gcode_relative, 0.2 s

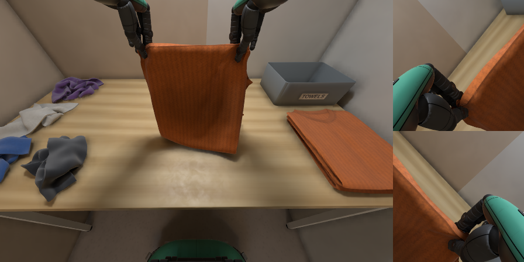R 550 -100 290, 11 3 -99, 96 26 11, 2, tips 15 34 124, 21 51 126, 5 52 127, -13 49 122, -27 49 110. L 560 127 293, 11 -4 -99, -92 38 -11, 0, tips 15 -37 124, 21 -52 126, 4 -50 127, -13 -47 122, -27 -49 109. Base. Head 0 34. Camera 187 0 402, 67 0 -74, 0 -100 0

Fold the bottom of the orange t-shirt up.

T1 G91 G1 X-21.0 Y-1.0 Z20.3 A0.4 B-0.5 C0.0 S0.0
T2 G91 G1 X-21.7 Y-1.0 Z21.0 A-0.4 B-0.9 C-0.3 S0.0
